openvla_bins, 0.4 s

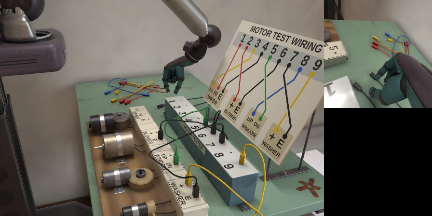R 37 -69 1069, -11 95 28, -84 -24 49, 9, tips 15 30 124, 15 64 125, 7 44 74, -10 40 66, -21 39 59. Base. Camera 489, 0 -90 -43

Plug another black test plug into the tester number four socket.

127 129 129 128 126 128 25 128 128 128 128 128 128 128 128 128 128 128 128 128 128 128 128 128 128
